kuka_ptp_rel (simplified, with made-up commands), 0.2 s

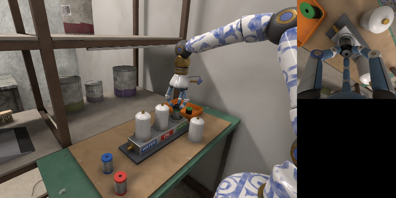R joints 55 37 54 90 -31 69 -101, 526 -151 150, 0 1 -100, -29 96 1, 32, tips 0 -24 146, 21 12 146, -21 12 147. Torso joints 472. Base. Camera 151 445 460, 64 -67 -38, -72 -70 3

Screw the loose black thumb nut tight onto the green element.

PTP_REL {A1 1.39, A2 0.60, A3 2.22, A4 0.60, A5 -1.45, A6 0.00, A7 -9.90}
GRIP(31.9)
